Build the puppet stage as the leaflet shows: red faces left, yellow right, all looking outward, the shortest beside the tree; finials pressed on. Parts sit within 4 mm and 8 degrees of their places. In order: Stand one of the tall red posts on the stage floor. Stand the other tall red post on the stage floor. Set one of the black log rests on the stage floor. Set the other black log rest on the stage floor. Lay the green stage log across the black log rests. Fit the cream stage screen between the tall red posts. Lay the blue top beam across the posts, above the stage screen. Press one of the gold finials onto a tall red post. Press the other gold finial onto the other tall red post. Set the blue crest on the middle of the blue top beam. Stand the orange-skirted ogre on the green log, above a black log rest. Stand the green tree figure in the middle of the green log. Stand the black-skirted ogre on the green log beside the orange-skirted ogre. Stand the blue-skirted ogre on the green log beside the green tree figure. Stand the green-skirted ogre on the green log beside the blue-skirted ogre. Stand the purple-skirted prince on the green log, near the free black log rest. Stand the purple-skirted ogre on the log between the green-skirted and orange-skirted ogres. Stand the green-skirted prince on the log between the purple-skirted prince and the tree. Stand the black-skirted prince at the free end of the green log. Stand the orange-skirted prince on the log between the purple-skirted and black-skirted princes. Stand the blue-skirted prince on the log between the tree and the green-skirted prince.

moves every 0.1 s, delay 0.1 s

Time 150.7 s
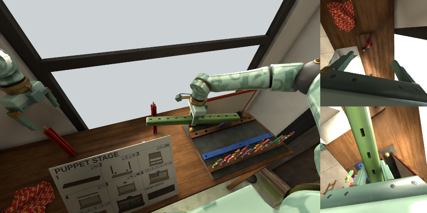C544 R539623350501600500495500600038e599539317 L390592332501600500508500600110e382525261

R449493490500504501500
R449494491500503501500
R449494491500503501500
R449493490500503501500
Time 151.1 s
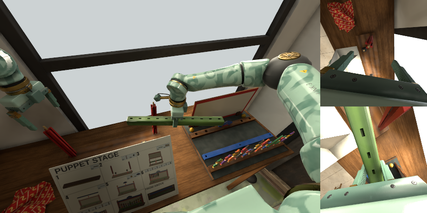C544 R516620346501600499501501600038e582539325 L390592332501600500508500600110e382525261

R449493490500503501500
R449494490500503500500
R451494490500502500500
R457494492501501501500
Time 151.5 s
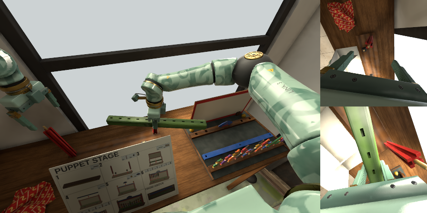C544 R493618342501600499507501600038e563540329 L390592332501600500508500600110e382525261

R467495494501501501500
R483497496
R496498498
hold
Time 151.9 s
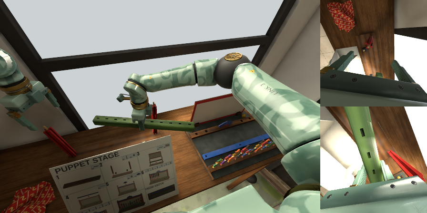C544 R482617340500600500508500600038e550541328 L390592332501600500508500600110e382525261

hold
R500499500
hold
B500499504
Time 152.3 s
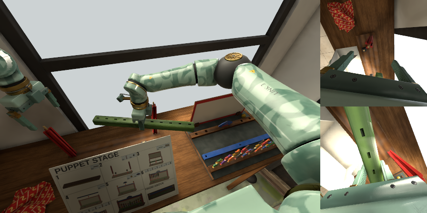C544 R482617340500600500508500600038e550541328 L390592332501600500508500600110e382525261

B500498515
B499496531
B499494546
B499492557
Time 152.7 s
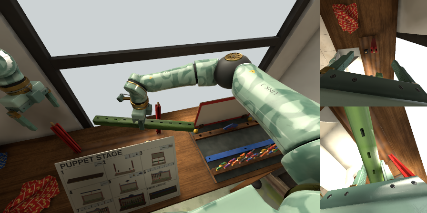C544 R482617340500600500508500600038e550541328 L390592332501600500508500600110e382525260

R500498499 B498491564
B498491567
B499491565
B499492559
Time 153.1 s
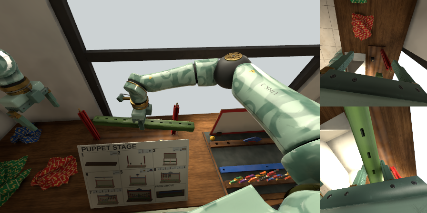C544 R482617340500600500508500600038e552541327 L389592332501600500508500600110e382525264

B499493549
B499495535
B499497520
hold
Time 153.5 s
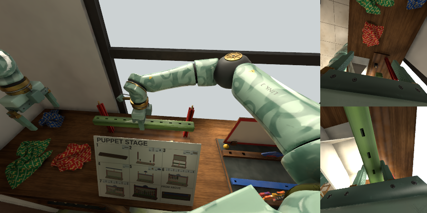C544 R482617340500600500508500600038e550541328 L390592332501600500508500600110e382525262

hold
hold
hold
hold
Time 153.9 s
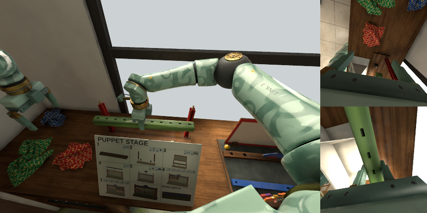C544 R482617340500600500508500600038e550541328 L390592332501600500508500600110e382525260

R500509500
R501521502
R501533503
R500539504
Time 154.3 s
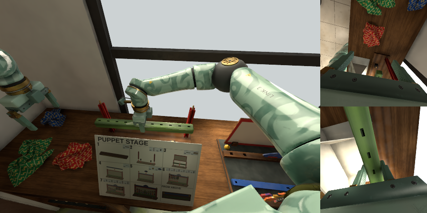C544 R482623341500600500508500600038e549544328 L390592332501600500508500600110e382525261

R501542503
R501542503
R501537503
R501531503
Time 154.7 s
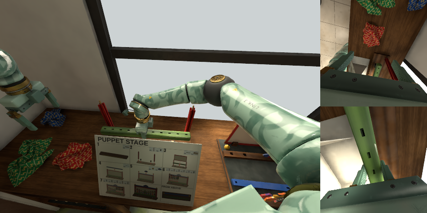C544 R482643342500600499508501600038e545555326 L390592332501600500508500600110e382525261

R500523501
R500514500
R501506499
hold
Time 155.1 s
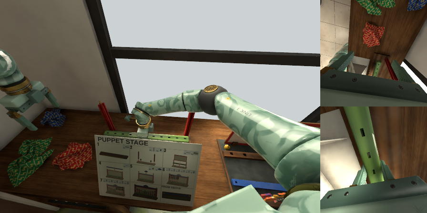C544 R482652343500600500508500600038e543562324 L390592332501600500508500600110e382525261

hold
hold
R500499500500500499500
R500500500
R499502499
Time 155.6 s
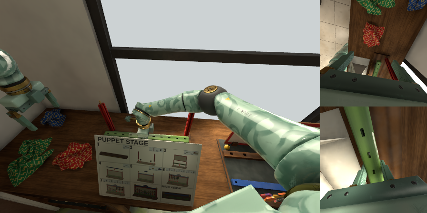C544 R482652343501600500508500600038e542563324 L390592332501600500508500600110e382525261

R500503500
R501504500
R500504499
R500504499
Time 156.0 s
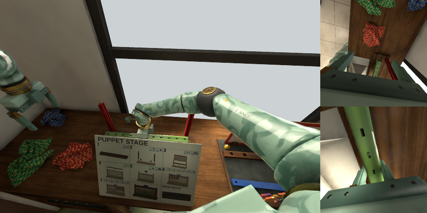C544 R482654343501600500508500600038e541564323 L390592332501600500508500600110e382525261

R500504500
R500503500
hold
R500500499500500500500
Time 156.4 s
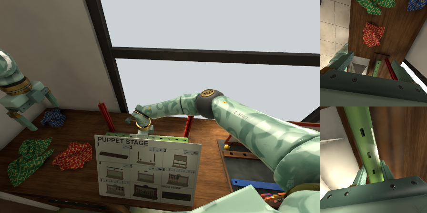C544 R482656343501600500508500600038e541565322 L390592332501600500508500600110e382525261

hold
hold
R500499500
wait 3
R500500500500500500510
R500500500500500500509
hold
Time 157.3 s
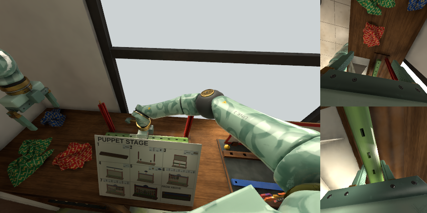C544 R482656343501600499508501600048e541565322 L390592332501600500508500600110e382525261

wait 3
R500499499
R500498499
R501488499
R501474499
R502460500
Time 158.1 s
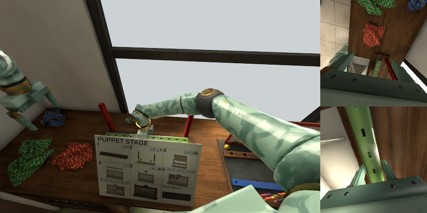C544 R482654343501600499508500600047e541564323 L390592332501600500508500600110e382525261

R502450500
R506446500
R512447500
R519449501
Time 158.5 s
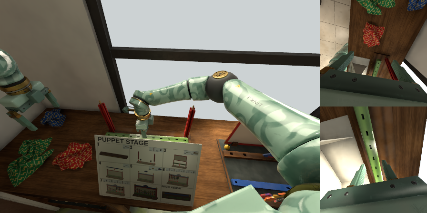C544 R483633343501600500508500600047e548550327 L390592332501600500508500600110e382525261

R526452502
R533457502
R538461503
R543467504
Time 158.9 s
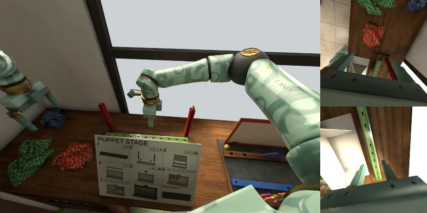C544 R496610345500600500508500600047e566534328 L390592332501600500508500600110e382525261

R547472504
R550477504
R552482504
R554486504
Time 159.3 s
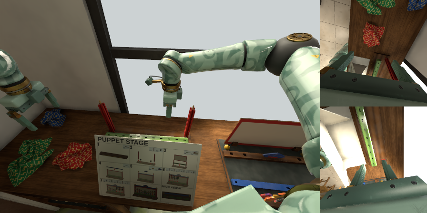C544 R514600346500600500508500600047e581528325 L390592332501600500508500600110e382525261

R555489505500501500500
R555491505
R555494505
R555497505
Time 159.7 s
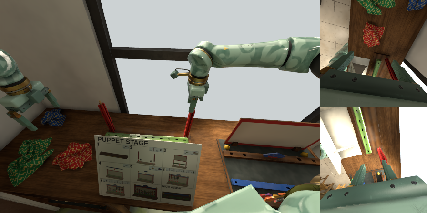C544 R537594348500600500508500600047e600527315 L390592332501600500508500600110e382525261

R556498504
R556499505
R556500505
R556500505
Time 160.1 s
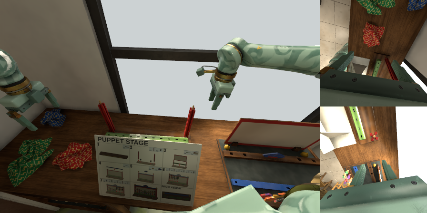C544 R561593351500600500508500600047e615529303 L390592332501600500508500600110e382525261

R556500504
R556500505500501499500
R556500505
R556501504
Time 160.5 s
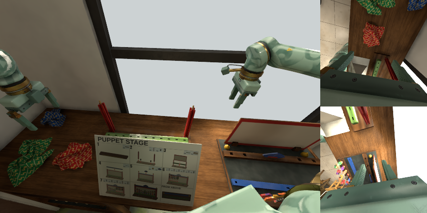C544 R585593353500600500509500600047e624534292 L390592332501600500508500600110e382525261

R556501504
R556502505
R556505505
R555511504
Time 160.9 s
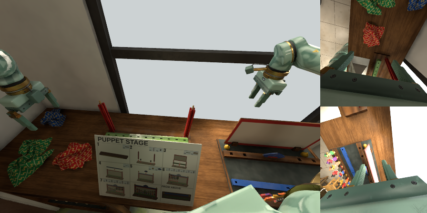C544 R609594355500600500509500600047e628537285 L390592332501600500508500600110e382525261

R552518504
R538524503
R523528502
R511520501
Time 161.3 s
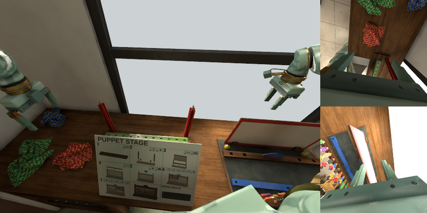C544 R630601357500600499509501600047e628539285 L389592332501600500508500600110e382525261

hold
hold
hold
hold
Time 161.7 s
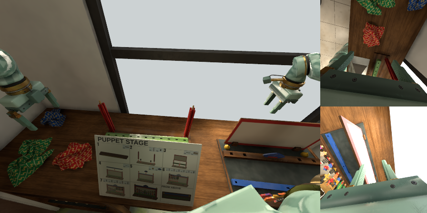C544 R633606357500600500509500600047e628539286 L390592332501600500508500600110e382525261

hold
R510502492500500500487
R521503484
R531504477
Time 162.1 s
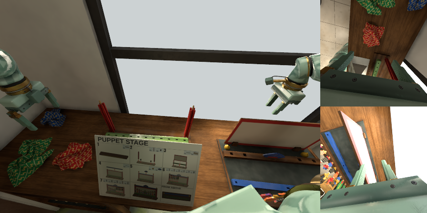C544 R636607355500600500509500600034e628540285 L390592332501600500508500600110e382525260

R536505472
R536509473
R530515477
R517525486
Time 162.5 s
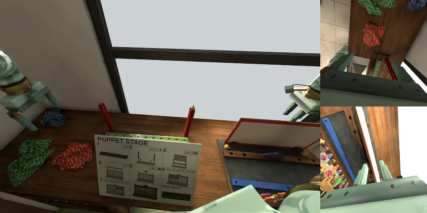C544 R651610344500600500509500600034e632543276 L389592332501600500508500600110e382525261

R506532496
R501527501
R500517501
R499508500
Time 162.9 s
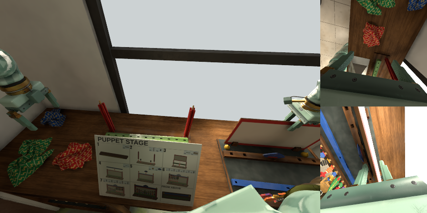C544 R654622341500600499509501600034e631543277 L390592332501600500508500600110e382525260

hold
hold
R500499500
R500499500500500500466
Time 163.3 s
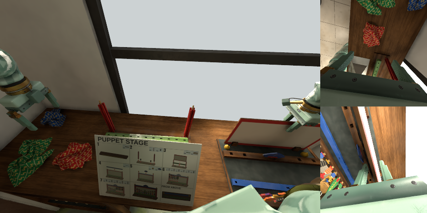C544 R654624342500600499509501600034e631543278 L390592332501600500508500600110e382525261

hold
hold
hold
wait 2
R500485499 L499490501500498500500
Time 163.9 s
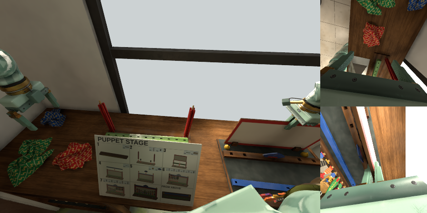C544 R654623342500600499509501600007e631543278 L390592332501600500508500600110e382525261

R500468499 L498478502500497500500
R499455498 L498467503500494500500
R498448498 L497460504500491501500
R494446500 L496457504500490501500
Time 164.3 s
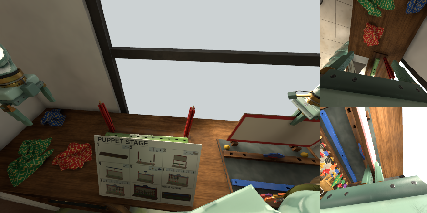C544 R654612341501600499509501600007e632543274 L389583333501600500502500600110e383521261

R490446501500499501500 L497459504500490501500
R482448502 L498466504500493500500
R475451503501498500500 L498475503499496500500
R468454503501498500500 L498486501
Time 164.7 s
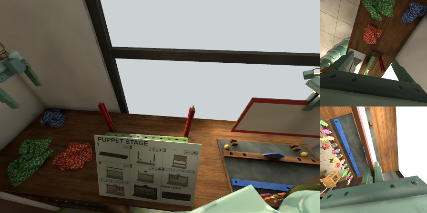C544 R649588342500600499509501600007e633541272 L388566335500600500489500599110e387514263

R463458504500498501500
R458463504500498501500
R454467505
R452470505500498501500
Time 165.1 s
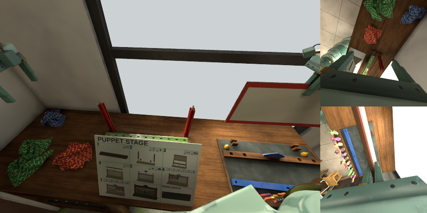C544 R634570344501600499506501600007e632538276 L387562336500600499487501599110e389512264

R450473505500497501500
R448477506500497500500
R447480506500497500500
R447482505e488486520 Le500500500
